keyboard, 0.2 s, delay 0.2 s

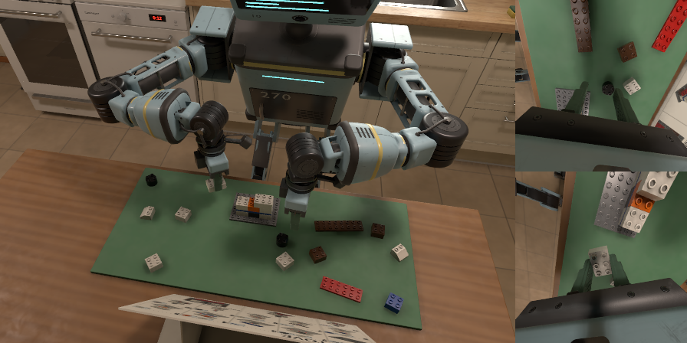R -103 754 683, 0 100 0, 36 0 -93, 31. L 105 744 560, 1 100 0, -26 0 -96, 47. Base. Camera 843, 1 72 69, 100 -1 0

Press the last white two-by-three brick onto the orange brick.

R> d25 r1 s14 e8 x15 L> d39 f8 s34 e4
